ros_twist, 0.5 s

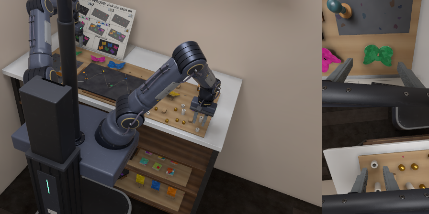R 311 -453 919, 0 0 -100, 1 100 0, 32. L 595 386 938, 0 -1 -100, 13 99 -1, 95. Base. Camera -795 -530 1905, 74 18 -65, 34 -93 13

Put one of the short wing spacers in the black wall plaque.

right_twist: {linear: {x: 0.000, y: 0.000, z: 0.000}, angular: {x: 0.00, y: 0.00, z: 0.00}}
right_gripper: {position: 0.032}
left_twist: {linear: {x: 0.017, y: 0.011, z: -0.028}, angular: {x: 0.01, y: 0.00, z: -0.01}}
left_gripper: {position: 0.095}
cmd_vel: {linear: {x: 0.000, y: 0.000}, angular: {z: 0.000}}
